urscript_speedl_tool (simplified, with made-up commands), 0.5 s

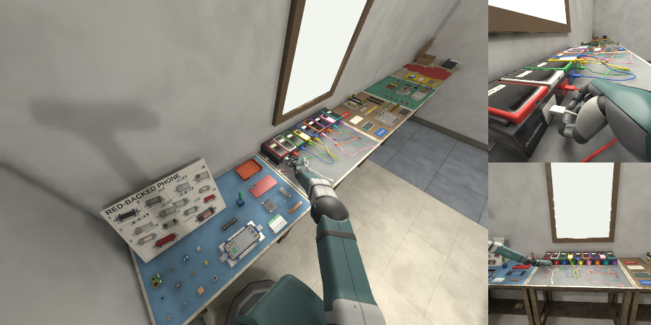R 296 809 683, -43 68 59, 80 -2 61, 3, tips 18 34 106, 18 61 108, 6 44 74. Base. Head 52 50. Camera 825, 0 77 64, 100 0 0

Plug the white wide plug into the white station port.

speedl(in_tool([0.000, 0.000, 0.000, 0.00, 0.00, 0.00]), a=5)
rq_move(255)
set_thumb([0.002, 0.007, -0.003])
set_index([0.001, -0.009, -0.003])
set_middle([0.000, 0.000, 0.000])
set_base([0.000, 0.000, 0.000])
set_head([0.00, 0.00])
